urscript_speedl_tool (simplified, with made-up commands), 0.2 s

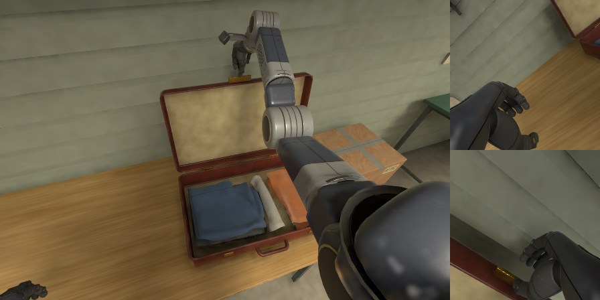R 51 354 765, -5 99 17, -25 -17 95, 30, tips 15 24 124, 21 69 125, 4 69 125, -12 70 122, -27 72 109. L -421 587 70, -7 97 25, 26 26 -93, 42, tips 15 -18 124, 21 -75 125, 4 -76 125, -12 -76 121, -27 -78 109. Base. Head -27 46. Camera 1669, 0 72 70, 100 0 0

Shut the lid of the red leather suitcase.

right: speedl(in_tool([0.000, -0.001, 0.010, 0.02, 0.01, 0.00]), a=5)
right: rq_move(176)
right: set_thumb([0.000, 0.000, 0.000])
right: set_index([0.000, 0.000, 0.000])
right: set_middle([0.000, 0.000, 0.000])
right: set_ring([0.000, 0.000, 0.000])
right: set_little([0.000, 0.000, 0.000])
left: speedl(in_tool([0.000, 0.000, 0.000, 0.00, 0.00, 0.00]), a=5)
left: rq_move(143)
left: set_thumb([0.000, 0.000, 0.000])
left: set_index([0.000, 0.000, 0.000])
left: set_middle([0.000, 0.000, 0.000])
left: set_ring([0.000, 0.000, 0.000])
left: set_little([0.000, 0.000, 0.000])
set_base([0.000, 0.000, 0.00])
set_head([0.00, 0.00])
